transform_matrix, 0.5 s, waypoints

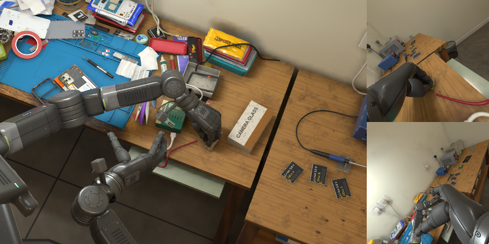R 454 84 373, 31 89 -33, 93 -36 -8, 96, tips 15 -12 123, 21 106 124, 4 106 125, -13 107 122, -28 104 102. L 701 153 15, 5 -24 -97, -60 77 -22, 0, tips 14 -45 123, 21 -55 127, 4 -49 124, -12 -46 122, -28 -49 109. Camera 253 -502 1685, 22 40 -89, 92 -40 5
right matrix: 0.186 0.931 0.313 0.454 0.278 -0.356 0.892 0.084 0.942 -0.078 -0.325 0.373; gripper: 0.096; thumb: 0.015 -0.012 0.123; index: 0.021 0.106 0.124; middle: 0.004 0.106 0.125; ring: -0.013 0.107 0.122; little: -0.028 0.104 0.102
left matrix: -0.799 -0.599 0.052 0.701 -0.592 0.769 -0.243 0.153 0.106 -0.225 -0.969 0.015; gripper: 0.000; thumb: 0.014 -0.045 0.123; index: 0.021 -0.055 0.127; middle: 0.004 -0.049 0.124; ring: -0.012 -0.046 0.122; little: -0.028 -0.049 0.109

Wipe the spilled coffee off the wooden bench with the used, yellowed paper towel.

right matrix: 0.185 0.931 0.313 0.455 0.278 -0.355 0.893 0.085 0.943 -0.078 -0.325 0.373
left matrix: -0.798 -0.600 0.050 0.702 -0.593 0.768 -0.242 0.160 0.106 -0.223 -0.969 0.012; thumb: 0.017 -0.060 0.117; index: 0.020 -0.042 0.122; middle: 0.004 -0.046 0.123; ring: -0.012 -0.047 0.122
